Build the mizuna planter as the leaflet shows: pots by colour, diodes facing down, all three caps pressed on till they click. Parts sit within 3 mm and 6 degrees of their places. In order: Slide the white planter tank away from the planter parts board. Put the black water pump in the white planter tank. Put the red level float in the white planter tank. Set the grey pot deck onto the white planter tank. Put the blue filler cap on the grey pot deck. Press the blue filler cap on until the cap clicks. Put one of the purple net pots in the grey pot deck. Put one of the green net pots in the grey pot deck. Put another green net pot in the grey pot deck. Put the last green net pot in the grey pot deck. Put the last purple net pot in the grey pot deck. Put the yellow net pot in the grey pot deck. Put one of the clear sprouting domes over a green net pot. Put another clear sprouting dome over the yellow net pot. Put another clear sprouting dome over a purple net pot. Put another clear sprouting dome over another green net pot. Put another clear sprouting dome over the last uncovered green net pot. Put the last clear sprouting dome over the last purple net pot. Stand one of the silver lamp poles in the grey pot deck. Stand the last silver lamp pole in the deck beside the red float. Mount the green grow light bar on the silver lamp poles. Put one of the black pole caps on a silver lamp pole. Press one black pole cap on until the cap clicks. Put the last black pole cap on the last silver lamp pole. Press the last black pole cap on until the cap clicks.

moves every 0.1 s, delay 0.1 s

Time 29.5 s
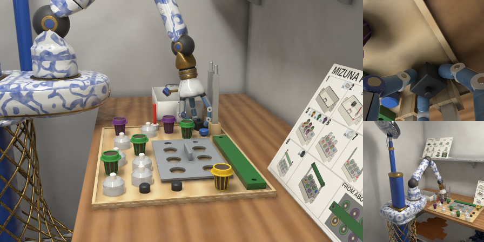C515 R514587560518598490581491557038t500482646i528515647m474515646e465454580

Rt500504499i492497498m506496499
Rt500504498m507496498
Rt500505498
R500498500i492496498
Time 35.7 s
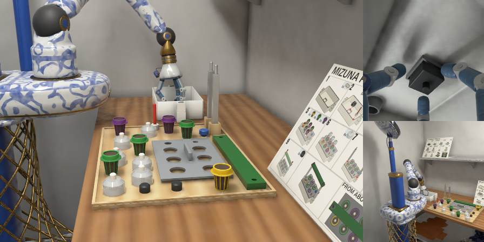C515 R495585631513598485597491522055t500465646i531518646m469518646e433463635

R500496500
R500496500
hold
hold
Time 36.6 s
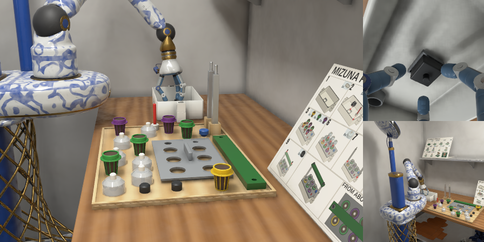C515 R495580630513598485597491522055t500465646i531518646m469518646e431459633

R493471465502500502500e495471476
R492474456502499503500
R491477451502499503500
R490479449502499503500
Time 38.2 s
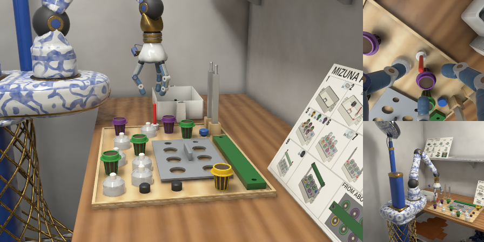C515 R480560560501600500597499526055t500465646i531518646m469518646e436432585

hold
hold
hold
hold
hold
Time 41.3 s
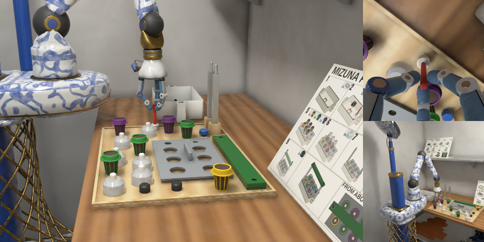C515 R480571559501600500596499527010t500487647i512507647m489506647e446438583

Rt500505500i495497500m505497500
Rt500502498i496498497m504498497
Rt500506496i491495494m510495494
Rt500510494i486492490m514492490
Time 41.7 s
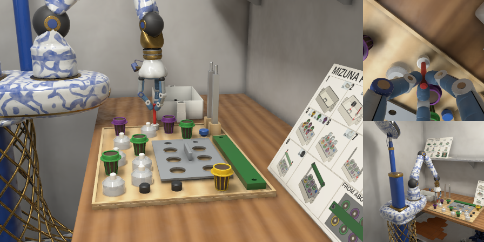C515 R480571559501600500596499527007t500489647i510506648m490505648e446438583

Rm514492491
Rt500510495
hold
hold
R500492500
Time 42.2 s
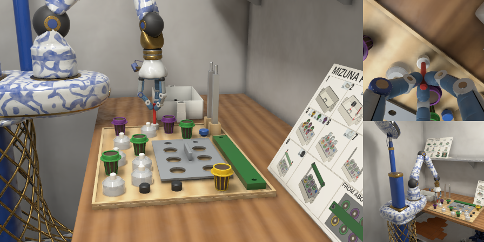C515 R480571559501600500596499527005t500490646i509505646m491505646e446438583

R500484501
R500476504500499500500e479489508
R502469509500498500500e473487509
R504461516500496500500e465484507
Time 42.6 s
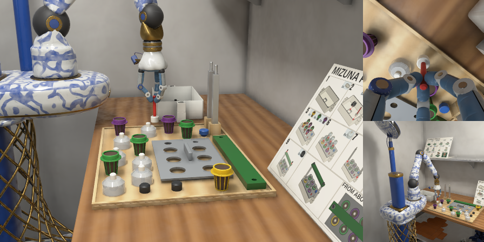C515 R480564560501600500596499528005t500490646i509505646m491505646e441435584

R505456522500495501500
R506455527500494501500
R508457531500493501500
R509459534500493501500
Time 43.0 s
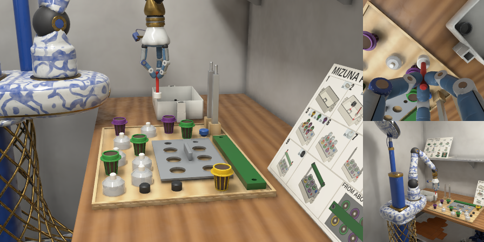C515 R482545570501600500594499535005t500490646i509505646m491505646e425428585

R509464538500493501500
R510475543500492501500
R512490546500492500500
R511514541500492500500
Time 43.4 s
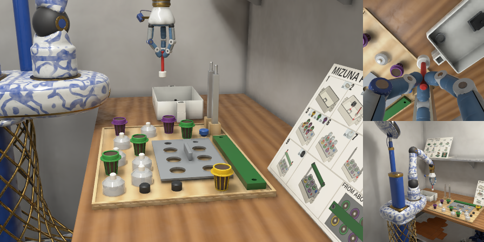C515 R486532586500600499589500546005t500490646i509505646m491505646e417425583

R508534531500493500500
R505546519500493500500e526517533
R503550511501494500500
R501545505501495500500
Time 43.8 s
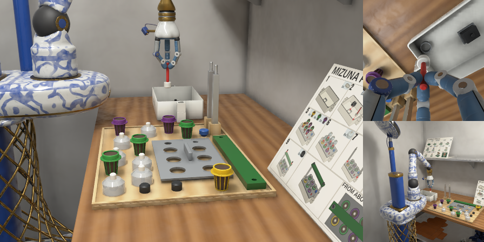C515 R489547598500600498584501555005t500490646i509505646m491505646e425431596

R501536501
R500525500500498499500
R500518500
R500509500
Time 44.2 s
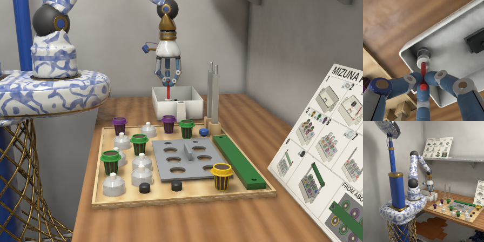C515 R490561599500600498581501558005t500490646i509505646m491505646e435437602

R500503500501500500500
hold
hold
R500505499
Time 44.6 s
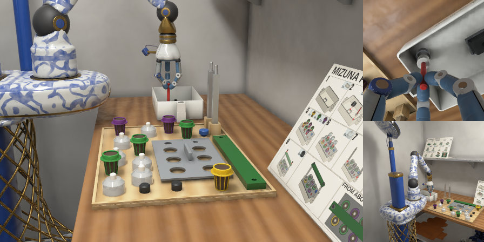C515 R490563599500600499581501558005t500490646i509505646m491505646e437438602

R499511498
R500514498
R500513500
R500511500501500500500
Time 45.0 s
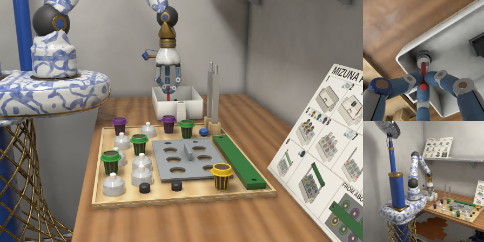C515 R490567598500600499581501558005t500490646i509505646m491505646e439440603

R500509500
R500507499
R500505500
hold
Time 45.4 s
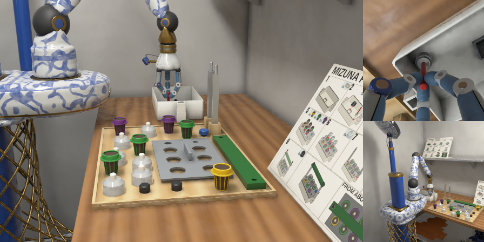C515 R490571598500600500581500558005t500490646i509505646m491505646e442442603

R500500500
R500500500
hold
Rt500507496i490495495m511494494
R500499500t500503499i497498498m504498498
Rt500499500i501500500m499500500
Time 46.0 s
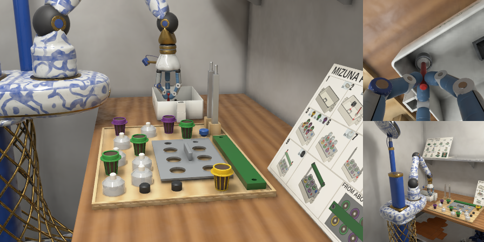C515 R490572599500600500581500558005t500490646i509505646m491505647e443442603

R500498500t500499500i501501500m499501500
R500498500t500498500i501501500m498501500
R500498500t500498500i502501500
R500497500t500494500i505503500m494503500
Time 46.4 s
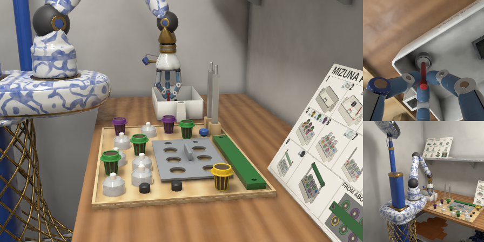C515 R490571599500600500581500558009t500487646i511506647m489506647e443442603

R500496500t500489500i509505500m490506500
R500496500t500488500i510506500m489507500
Ri508505500m492505500
hold
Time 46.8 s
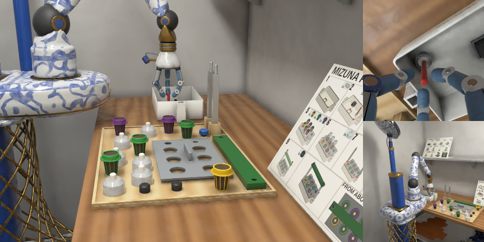C515 R490570599500600500581500558030t500476646i519511647m480511647e442441603

hold
hold
R500491499500501500500
R500482497500503500500
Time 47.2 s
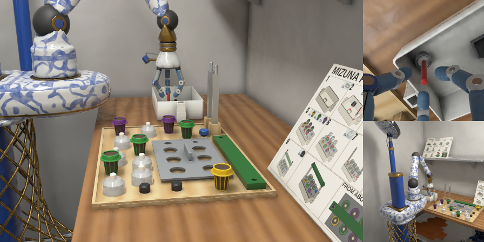C515 R490570599500600500581500558036t500474646i523513647m477513647e442441603

R500477491500509500500e486491498
R502479484500515501500e488493498
R503483480500518501500e493495495
R504488477499519500500
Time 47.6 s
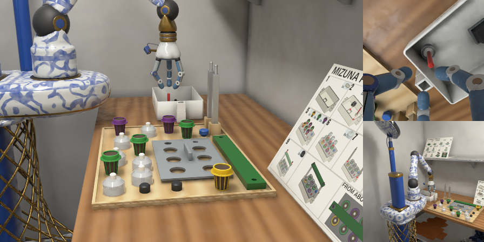C515 R490560594499600500590500544037t500474646i523513647m477513647e436438601

R503491477499519500500
R503494477500519500500
R503496478500519500500
R503497478500519500500
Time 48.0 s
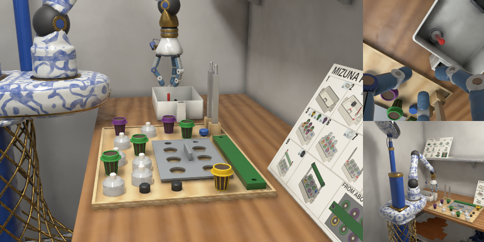C515 R492557584500600500599500517037t500474646i523513647m477513647e436436599

R503497480499519500500
R503497480499519500500
R503498480500519500500
R502499480500519500500
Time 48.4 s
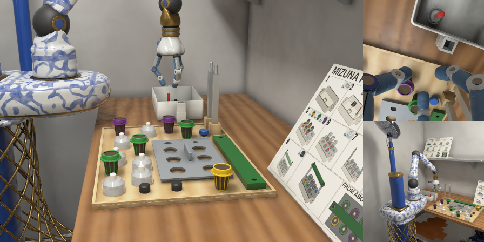C515 R493555575500600500599500489037t500474646i523513647m477513647e438437598

R502499481500519500500
R503499482500519500500
R503500481500519500500e508506503
R503500481500519500500e509506503
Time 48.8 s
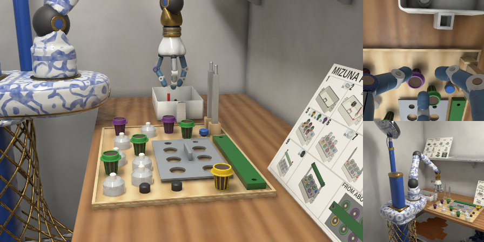C515 R494555567500600500592501461037t500474646i523513647m477513647e441438597

R502500482499518500500
R502500483500518500500
R502501483500519500500
R502501482500519500500
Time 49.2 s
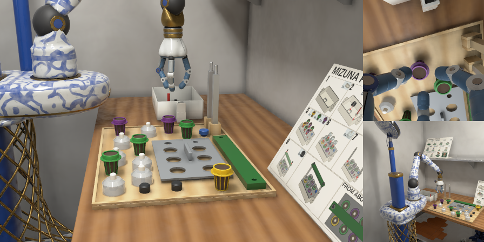C515 R495555560499600500578501437037t500474646i523513647m477513647e445441597

R502501482500519500500
R503501483500519499500
R503501483499519499500
R502501483499519500500
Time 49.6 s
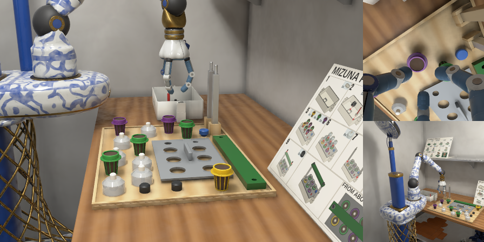C515 R496556552500600500557500418037t500474646i523513647m477513647e449443596

R502501483500518500500
R502501483500519500500e511509499
R502501483500519500500e511510500
R502502484500519500500e511510498
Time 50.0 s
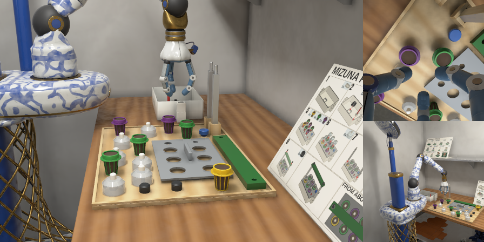C515 R497556545500600500531500405037t500474646i523513647m477513647e453447595

R503502483500519499500e511509496
R502502483500518499500
R502502483500518500500
R502502483500519500500
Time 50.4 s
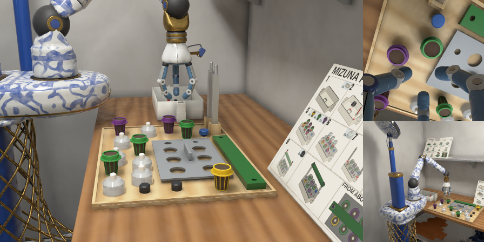C515 R498557538500600500504500400037t500474646i523513647m477513647e458451594

R502503482500519500500
R502503482500519500500
R503503483499519500500
R503503483499519499500
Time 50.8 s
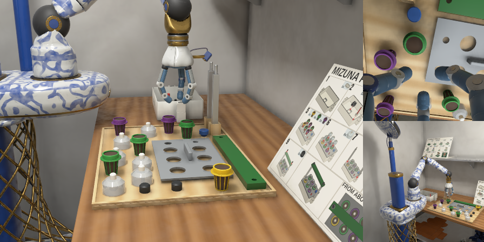C515 R499559530500600500476500403037t500474646i523513647m477513647e463455591

R502503482500519499500
R502503481500519500500
R503503482500518500500e512514493
R503504482500518500500
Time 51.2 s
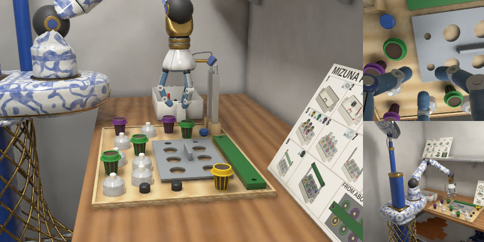C515 R501560522500600500449500414037t500474646i523513647m477513647e467459587

R502504481500519499500
R502505481500519499500
R503505480500519500500
R503505480500519500500
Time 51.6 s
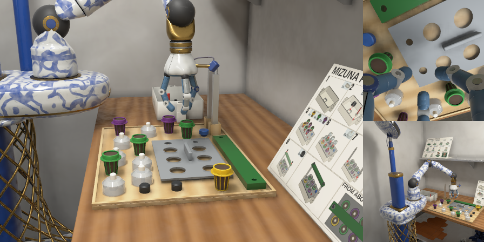C515 R502562514500600500427500431037t500474646i523513647m477513647e472465583

R502506479500519500500
R502507479499519499500
R503508478499519499500
R504509477500518500500
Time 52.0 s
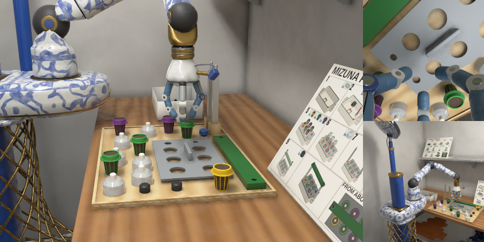C515 R503565505500600500411500455037t500474646i523513647m477513647e476470576

R503512476500518500500e509520482
R503514477500518499500
R503516482500514499500
R502516487499508500500
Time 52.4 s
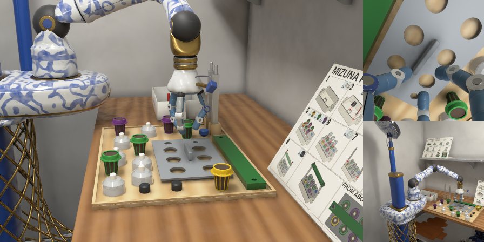C515 R504570496500600501402500480037t500474646i523513647m477513647e479478568

R501510493499504500500
hold
R499500500500500499500
hold
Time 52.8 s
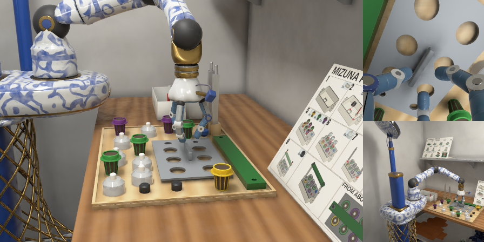C515 R505574493500600500401500485037t500474646i523513647m477513647e480482565

hold
R500507501
R500515502
R500519502499500499500
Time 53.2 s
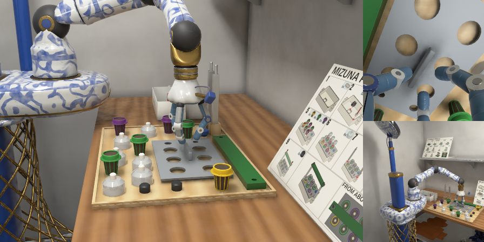C515 R505576493500600500401500485037t500474646i523513647m477513647e480482565

R500518501
R500514501
R500510500
R500505500
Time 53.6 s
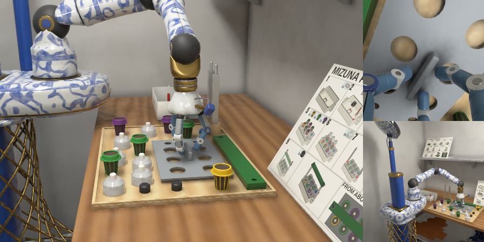C515 R505583494501600499401501485037t500474646i523513647m477513647e481485564

hold
R500500500
hold
Rt500503500i497498500m503498500
Rt500505500i495497500m505497500
hold
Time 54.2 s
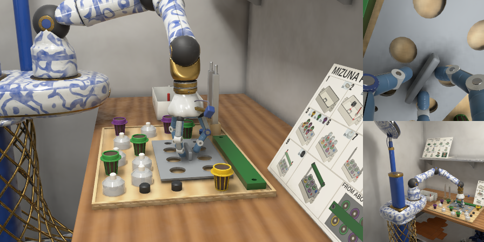C515 R505584494501600499401501485034t500475646i522513647m478512647e481486564

Rt500505500i495497500m505497500
Rt500505500i495497500m505497500
Rt500505500i495497500m505497500
Rt500505500i495497500m505497500
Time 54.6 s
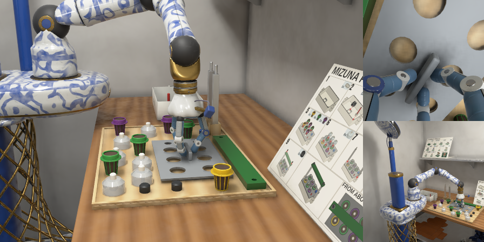C515 R505584494501600499401501485021t500481646i516509647m484509647e481486564

Rt500505500i495497500m505497500
Rt500499500i495497500m506497500
Rt500499499i494497499m501499499
Rt500499499i494496499
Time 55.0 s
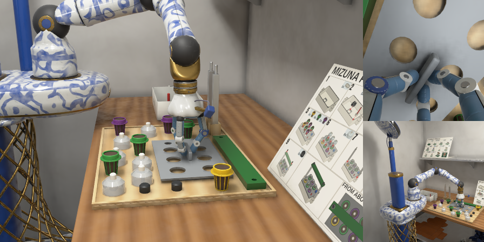C515 R505584494501600499401501485013t500483647i512507648m488507648e481486564

Ri494496499
Ri495496499
Rt500504498i494496496m505497497
Rt500512494i485490489m515491491
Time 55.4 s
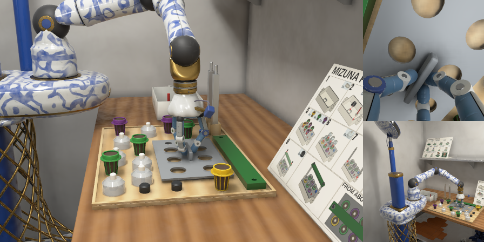C515 R505584494501600499401501485011t500482647i507505648m488507646e481486564

Rt500520490i477486481m524487484
Rt500521489i478485481m522487484
Rm521487484
Ri479485482
Rt500520489
hold
R500498500
